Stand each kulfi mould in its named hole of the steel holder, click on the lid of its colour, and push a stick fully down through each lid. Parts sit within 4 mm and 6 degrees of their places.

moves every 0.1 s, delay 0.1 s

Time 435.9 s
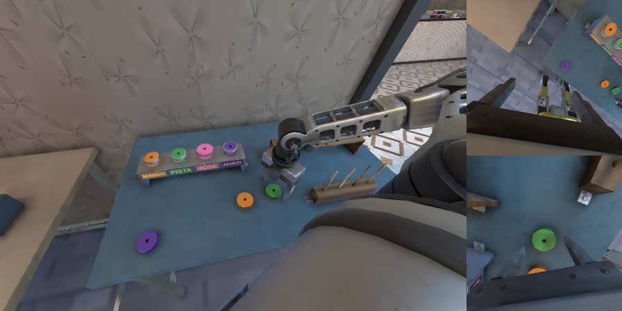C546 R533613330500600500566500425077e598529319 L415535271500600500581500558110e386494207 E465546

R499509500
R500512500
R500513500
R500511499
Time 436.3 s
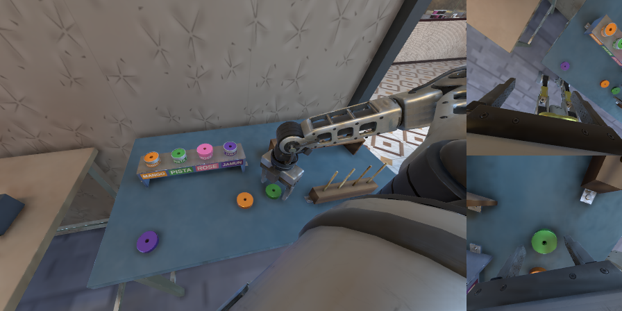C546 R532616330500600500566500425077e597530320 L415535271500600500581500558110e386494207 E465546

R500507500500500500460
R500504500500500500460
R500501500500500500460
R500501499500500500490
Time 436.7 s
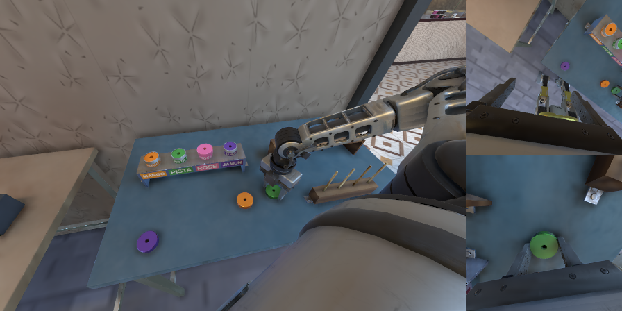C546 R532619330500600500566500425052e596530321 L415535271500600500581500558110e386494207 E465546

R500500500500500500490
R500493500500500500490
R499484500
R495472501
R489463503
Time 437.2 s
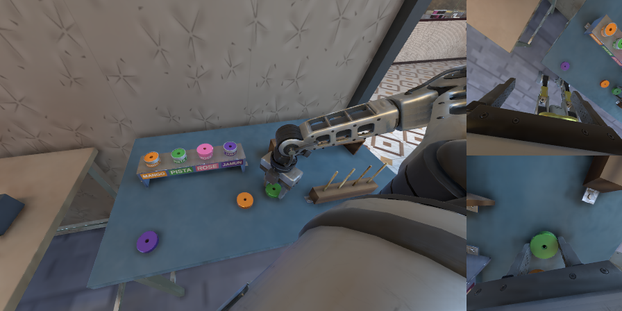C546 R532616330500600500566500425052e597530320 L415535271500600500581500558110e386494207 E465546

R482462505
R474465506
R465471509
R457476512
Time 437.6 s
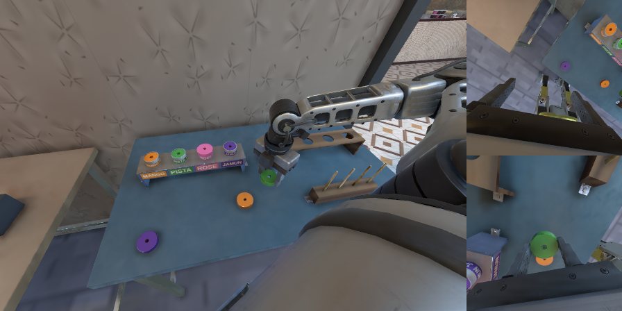C546 R525600332500600500566500425052e594528323 L415535271500600500581500558110e386494207 E465546

R448482514e451488533
R442486515e443487531
R439488516e442488525
R439490516
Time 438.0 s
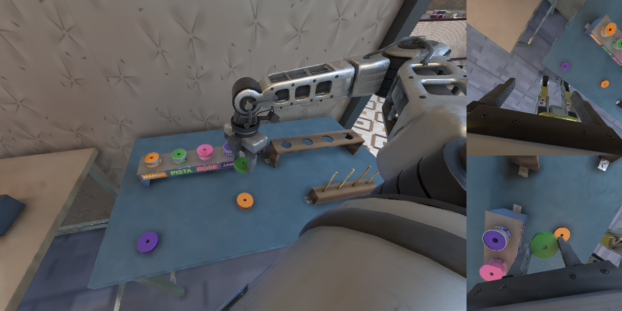C546 R499591339501600500566499425052e567522339 L415536271500600500581500558110e386494207 E465546

R439490516
R440491515
R442493515
R446495514
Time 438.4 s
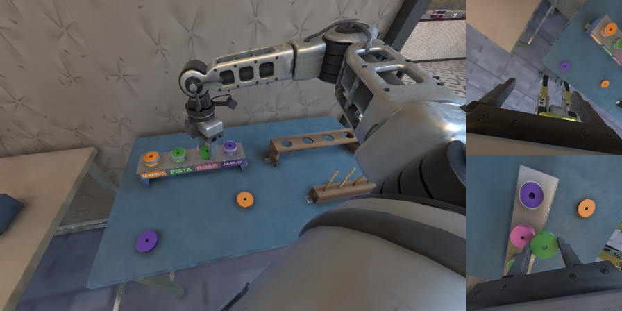C546 R476586345501600500566499425052e547520343 L415535271500600500581500558110e386493207 E465546

R456499512
R467503509
R480506506
R490508504
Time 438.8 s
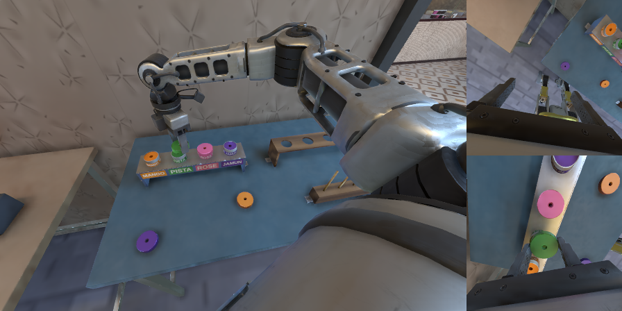C546 R456585349501600500566499425052e527521341 L415535271500600500581500558110e386493207 E465546

R497506502
hold
hold
hold
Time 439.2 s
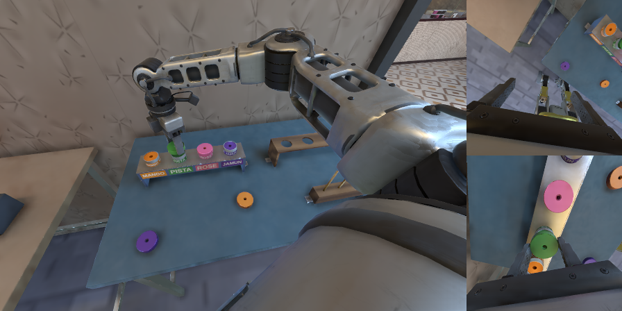C546 R453587350500600500566500425052e524522340 L415535271500600500581500558110e386493207 E465546

hold
R501506500
R501511500
R501514500
R500513501
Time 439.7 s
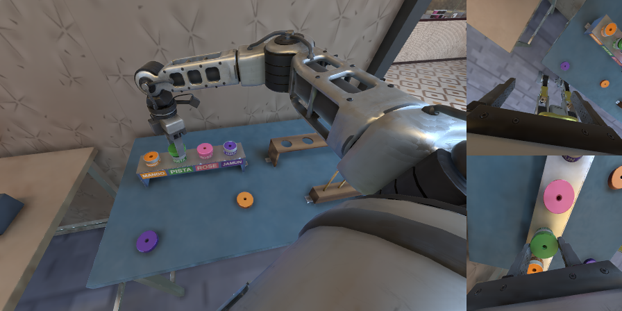C546 R454590350500600500566500425052e524523340 L415535271500600500581500558110e386493207 E465546

R500510500
R500505500500500500515
R500502500
hold
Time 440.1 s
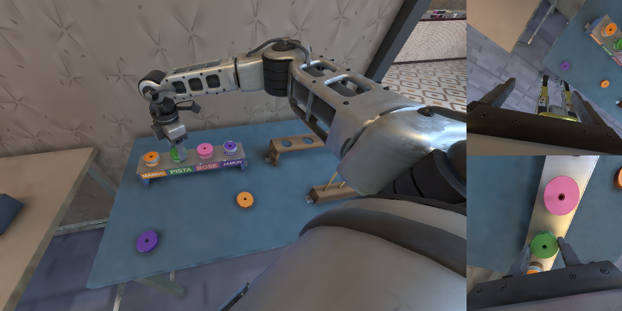C546 R454594350500600500566500425059e524525340 L415535271500600500581500558110e386493207 E465546

R500501500
R500500500
R500495500
R500490500
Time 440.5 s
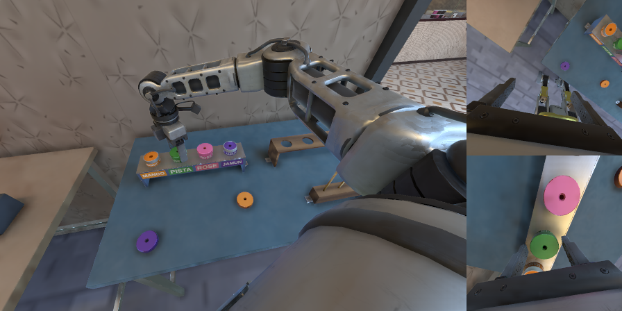C546 R454594350500600500566500425067e524526340 L415535271500600500581500558110e386493207 E465546

R500488500
R499489500
hold
hold
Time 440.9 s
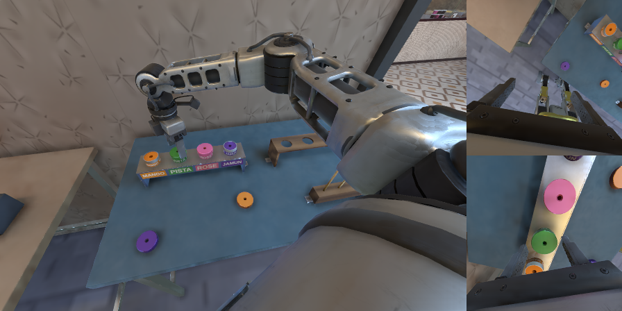C546 R454590350500600500566500425067e524524340 L415535271500600500581500558110e386493207 E465546

R500501500
R500501500500500500460
R500501500500500500460
R500501500500500500470
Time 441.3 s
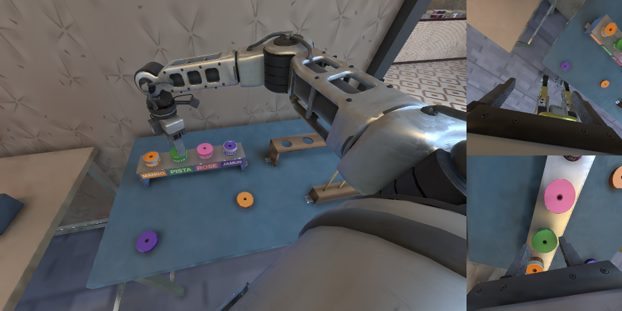C546 R453589350500600500566500425041e524523340 L415535271500600500581500558110e386493207 E465546

R500500500
R500502500
R500507500
R500509500
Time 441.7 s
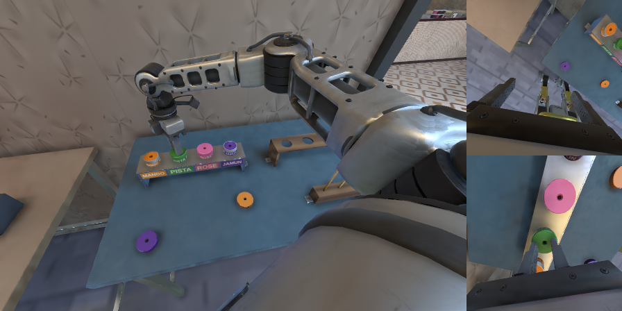C546 R453590350500600500566500425026e524524340 L415535271500600500581500558110e386493207 E465546

hold
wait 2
R500508500
R500513500
R500518500
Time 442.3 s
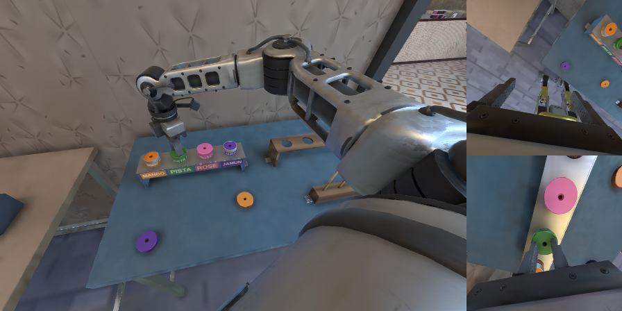C546 R453592351500600500566500425026e524525341 L415535272500600500581500558110e386493207 E465546

R500522500
R500523500
hold
hold
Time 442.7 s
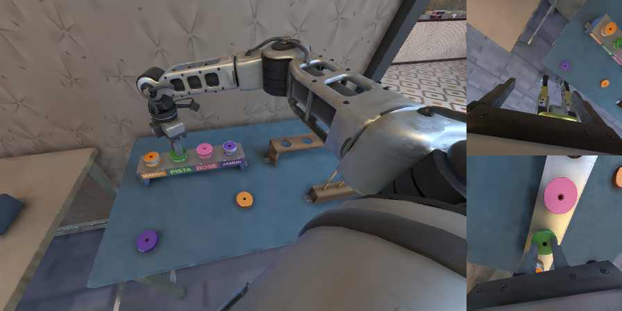C546 R453592351500600500566500425026e523525341 L415535272500600500581500558110e386494208 E465546

R500524500
R500525500
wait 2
R500516500
R500508500
R500500500
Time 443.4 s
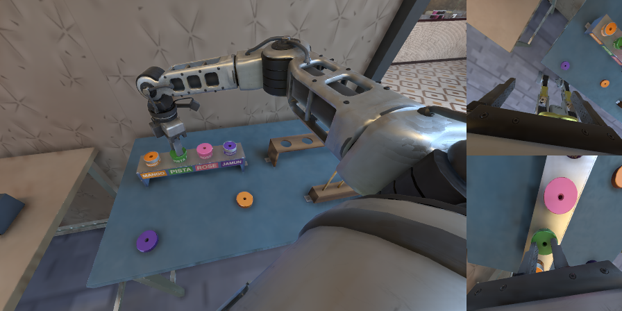C546 R453591351500600500566500425026e523525341 L415535271500600500581500558110e386493207 E465546

R500494500e501493500
R500493500
hold
hold
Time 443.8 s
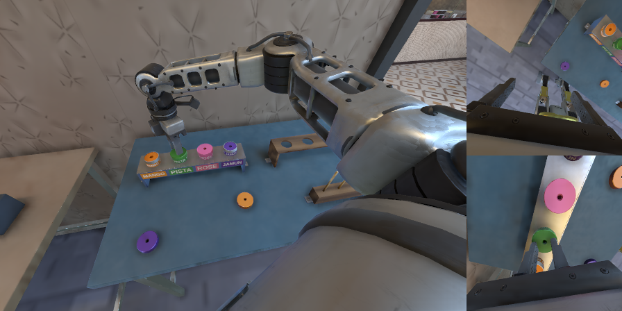C546 R453590350500600500566500425026e524524340 L415535272500600500581500558110e386493207 E465546

hold
R503493499
R507486496
R519485489
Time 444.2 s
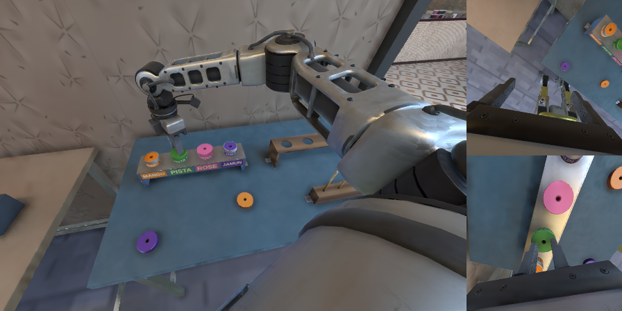C546 R454588350500600500566500425026e525523340 L415535271500600500581500558110e386494207 E465546

R532490482500500500540
R546498477500500500540
R554506472500500500537
R557513470
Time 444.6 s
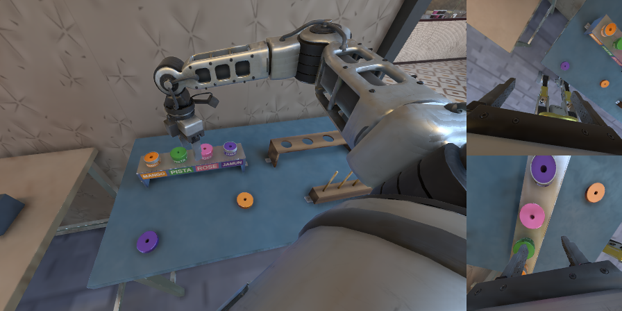C546 R470585342500600501566501425077e539520342 L415535271500600500581500558110e386494207 E465546

R557516470e552503494
R555520471
R552524472
R544530477
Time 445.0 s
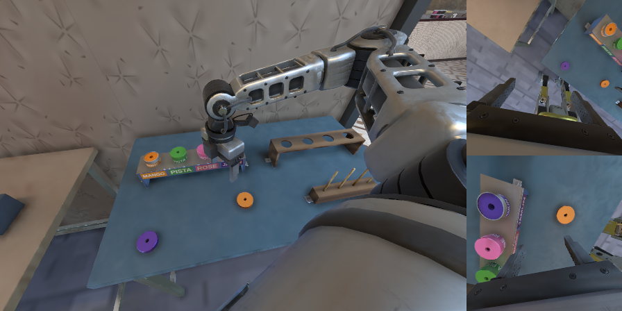C546 R495593329500600501566501425077e562522340 L415535271500600500581500558110e386494207 E465546

R534533482
R521534488
R512532493
R506524497
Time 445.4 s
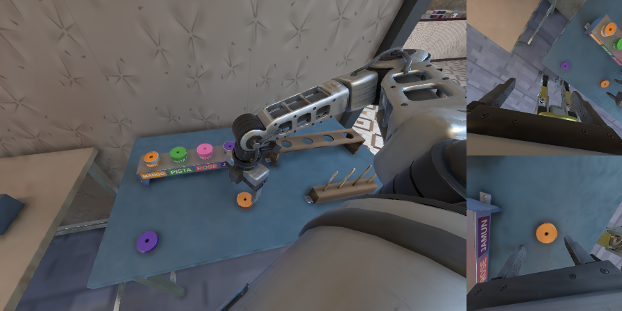C546 R507607322500600500566500425077e574528336 L415535271500600500581500558110e386494207 E465546

R502515499
R500507500
hold
hold
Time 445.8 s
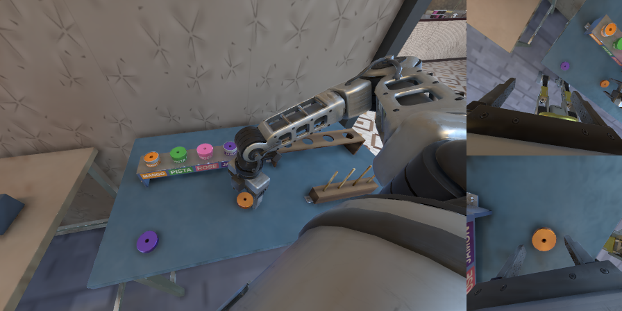C546 R508612322500600500566500425077e574531336 L415535271500600500581500558110e386493207 E465546

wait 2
R499505500
R499509500
R499512500
R500513500e495502502
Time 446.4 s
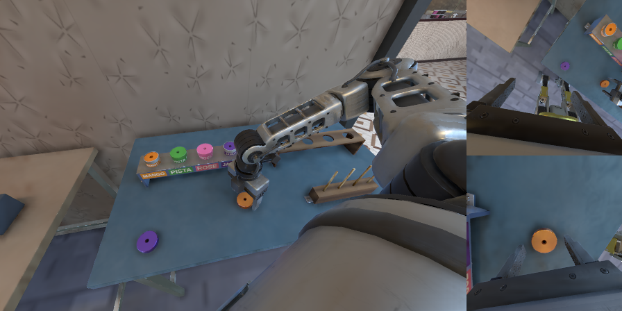C546 R508615322500600500566500425077e573532336 L415535271500600500581500558110e386494207 E465546

R500511500
R500507500500500500460
R500504500500500500460
R500501500500500500460
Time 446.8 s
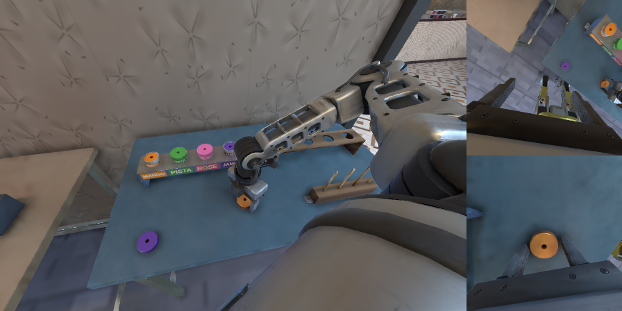C546 R508619322500600500566500425052e571533337 L415535271500600500581500558110e386494207 E465546

R500500500500500500490
R500499500500500500490
R500493501500500500490
R499484501
R495472501
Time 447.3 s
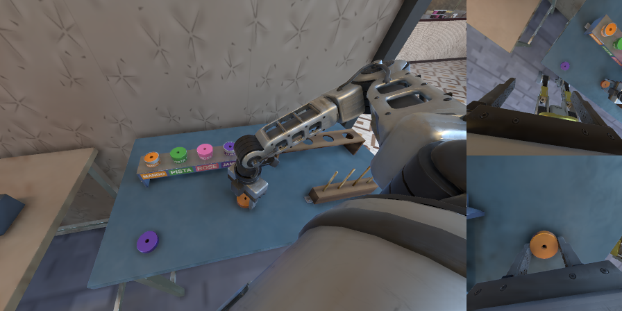C546 R508616322500600500566500425052e572532337 L415535271500600500581500558110e386494207 E465546

R490464503
R483463505
R476466508
R467470511e472484510
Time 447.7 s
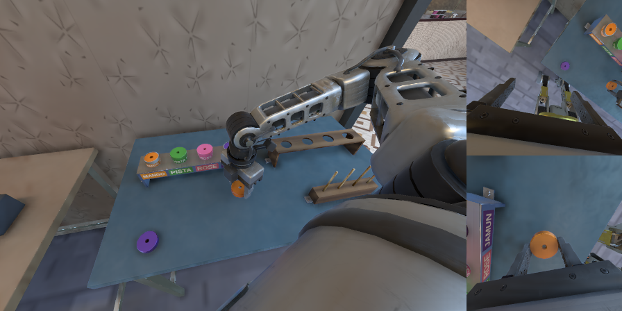C546 R502602324500600500566500425052e571528338 L415535271500600500581500558110e386494207 E465546

R459475514
R450481516
R445486518
R442488519
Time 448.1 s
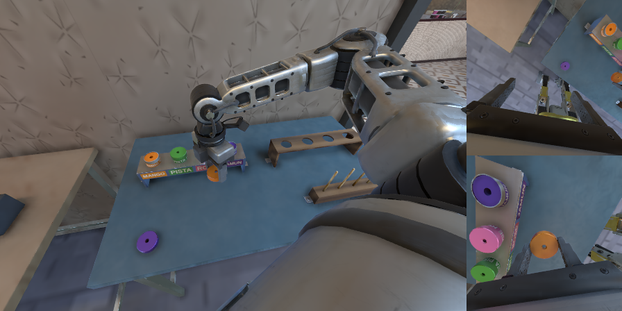C546 R483592330501600500566499425052e555522342 L415535271500600500581500558110e386494207 E465546

R441490519
R441491519
R442491520
R444492519
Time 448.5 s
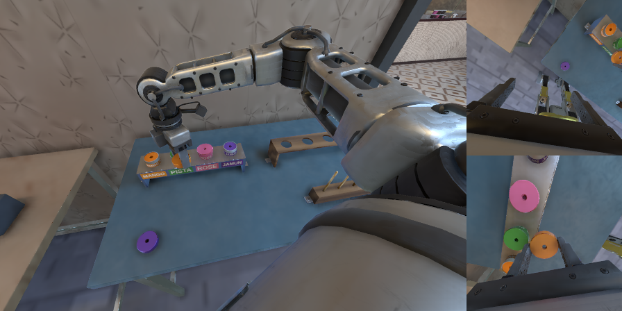C546 R457587338501600499566499425052e531522342 L415535271500600500581500558110e386494207 E465546

R448495518
R458500515
R469504511501500501500
R481507508
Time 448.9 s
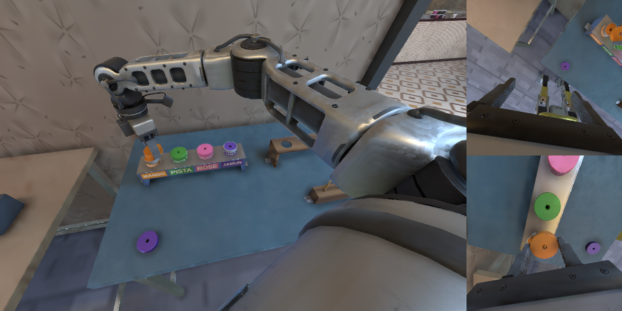C546 R437586344501600499566499425052e509523335 L415535271500600500581500558110e386494207 E465546

R491508505
R497505503
hold
hold
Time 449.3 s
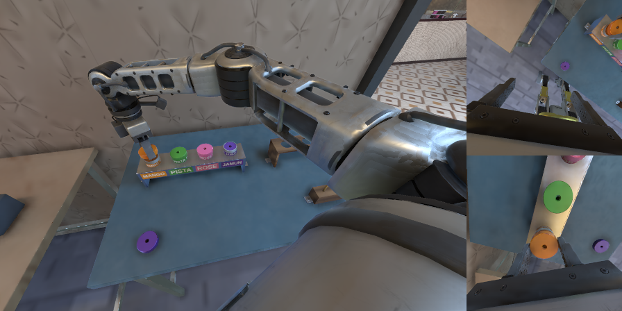C546 R432588346500600500566500425052e503526331 L415535271500600500581500558110e386494207 E465546

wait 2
R500506500
R500512500
R500514500
R501513500
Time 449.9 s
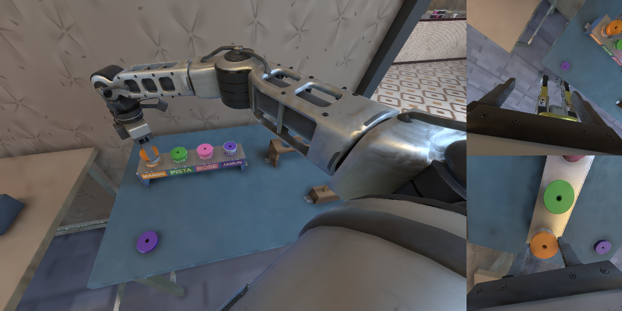C546 R432590346500600500566500425052e502527331 L415535271500600500581500558110e386494207 E465546

R501510500
R500506500500500500515
hold
hold
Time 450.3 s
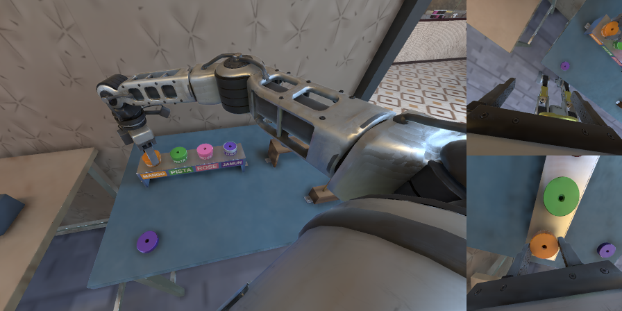C546 R433595346500600500566500425065e502529331 L415535271500600500581500558110e386494207 E465546

hold
R500499500
R500495500
R500490500
R499488500
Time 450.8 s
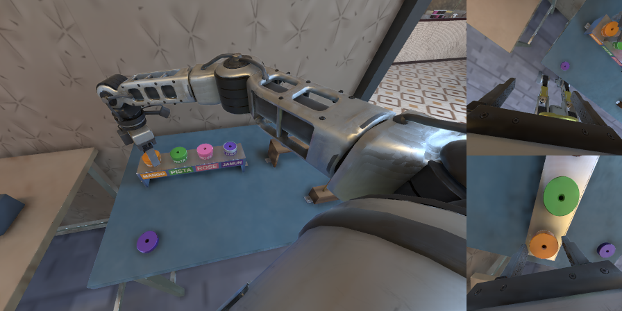C546 R433594346500600500566500425067e502529331 L415535271500600500581500558110e386494207 E465546

R499489500
hold
hold
R501501500500500500460
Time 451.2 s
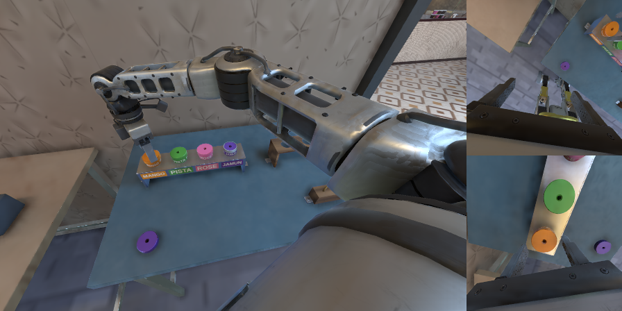C546 R432590346500600500566500425067e502527331 L415535271500600500581500558110e386494207 E465546

R500501500500500500460
R500501501500500500466
hold
R500501500
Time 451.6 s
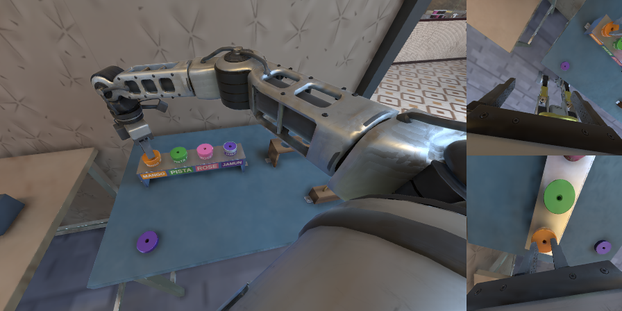C546 R432590346500600500566500425026e502527331 L415535271500600500581500558110e386494207 E465546

R500505500
R500509500
R500507500
hold
